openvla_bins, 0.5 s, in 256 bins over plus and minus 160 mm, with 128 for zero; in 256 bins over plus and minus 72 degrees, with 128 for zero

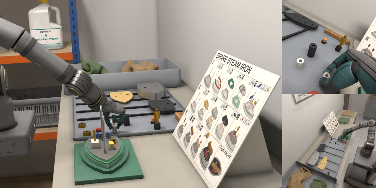R -85 104 1434, -2 81 58, 99 -8 14, 2, tips 13 28 104, 14 48 105, 6 36 54. Base. Camera 467, -4 -97 -24

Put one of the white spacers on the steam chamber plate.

125 83 78 128 128 128 0 128 128 128 128 128 128 128 128 127 128 128 128
